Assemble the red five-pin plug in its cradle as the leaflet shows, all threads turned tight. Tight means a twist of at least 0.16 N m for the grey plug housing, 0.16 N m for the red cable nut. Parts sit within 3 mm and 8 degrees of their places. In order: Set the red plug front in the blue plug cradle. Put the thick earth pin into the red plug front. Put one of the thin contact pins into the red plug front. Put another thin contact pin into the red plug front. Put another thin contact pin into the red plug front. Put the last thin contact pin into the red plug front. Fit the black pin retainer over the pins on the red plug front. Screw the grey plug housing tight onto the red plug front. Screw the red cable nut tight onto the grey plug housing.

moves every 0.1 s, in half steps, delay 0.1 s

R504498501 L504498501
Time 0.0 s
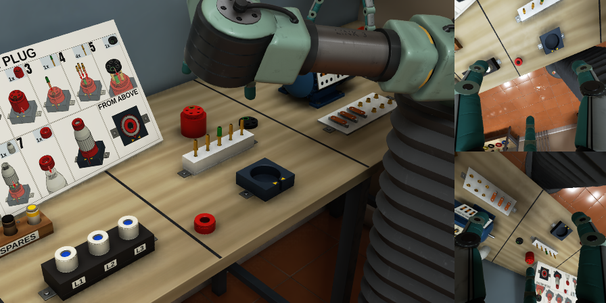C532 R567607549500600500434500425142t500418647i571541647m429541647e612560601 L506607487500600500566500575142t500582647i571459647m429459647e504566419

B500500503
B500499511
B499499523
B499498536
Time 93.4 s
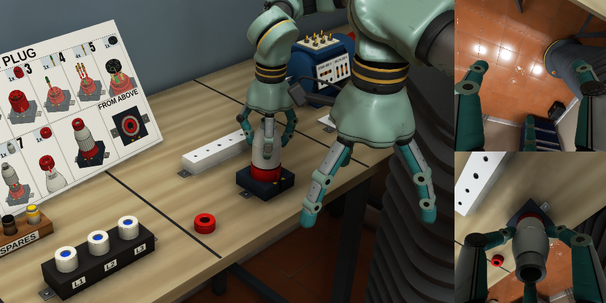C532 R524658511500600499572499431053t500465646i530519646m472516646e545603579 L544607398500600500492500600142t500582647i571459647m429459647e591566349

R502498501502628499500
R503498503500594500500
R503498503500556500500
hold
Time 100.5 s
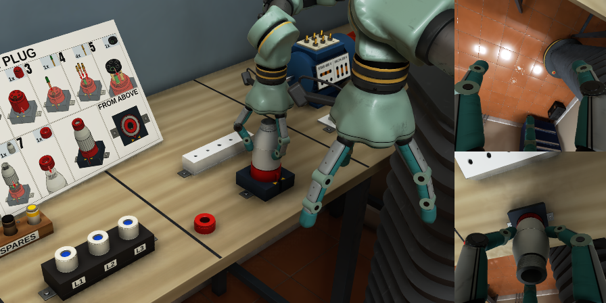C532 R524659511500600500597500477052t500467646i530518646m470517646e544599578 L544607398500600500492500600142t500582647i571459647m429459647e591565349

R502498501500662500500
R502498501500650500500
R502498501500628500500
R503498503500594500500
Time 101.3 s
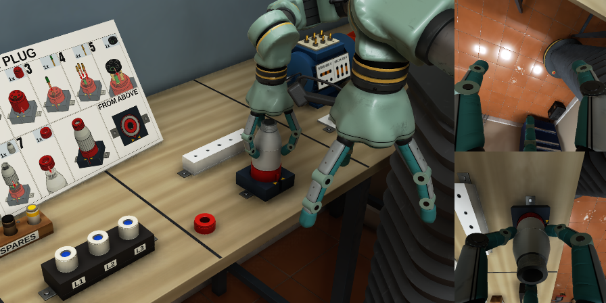C532 R524659511500600500520500402053t500467646i532516646m472519646e546608577 L544607398500600500492500600142t500582647i571459647m429459647e591565349

hold
hold
R502496501500518500500e497496497
R502498501500530500500i468492487m523481488
R503498503500530500500e498492499
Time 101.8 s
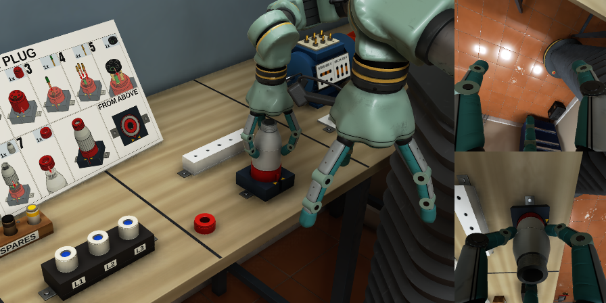C532 R524659511500600500515500401053t500467646i533516646m474519646e546607577 L544607398500600500492500600142t500582647i571459647m429459647e591565349

Ri467494487m521479489
hold
Ri464494486m518476489
R505496503500508500500
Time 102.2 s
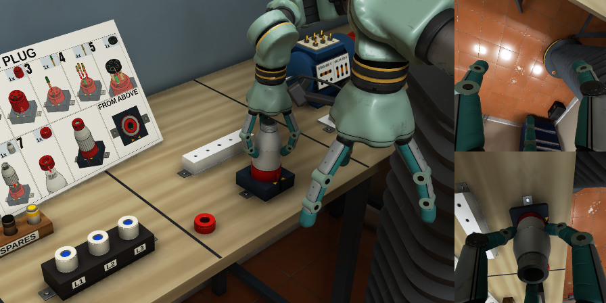C532 R524659511500600500508500400053t500467646i534516646m475521646e546606578 L544607398500600500492500600142t500582647i571459647m429459647e591565349

Ri463495486m518475489
hold
Ri463496486m517474489
hold
Rt501519493i463497486m517473488
hold
Rt501519493i463498486m516472488
Rt501515495i472493490m515480492
Rt500505499i491498498m505493498
Rt500499500i501499500m500501500
R503498503t500498500i502501500m498501500
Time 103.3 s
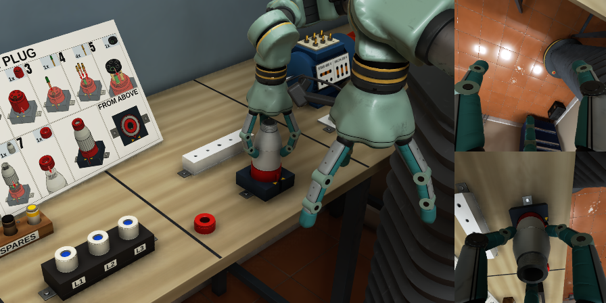C532 R524659511500600500507500400055t500465646i533518646m474521646e546606578 L544607398500600500492500600142t500582647i571459647m429459647e591565349

Rt500497500i503502500m497501500
hold
Ri501500500m499499500
hold
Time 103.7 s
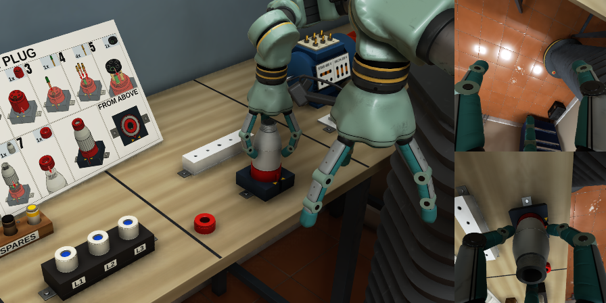C532 R524659511500600500505500400061t500462646i535519646m471523646e546606578 L544607398500600500492500600142t500582647i571459647m429459647e591565349

R502492501t500498500i501501500m496501500
R502470501t500497500m494500500
R502440501t500497500i501502500m494499500
R502414501t500497500
R502402499500496500500t500504500i496499500m503496500
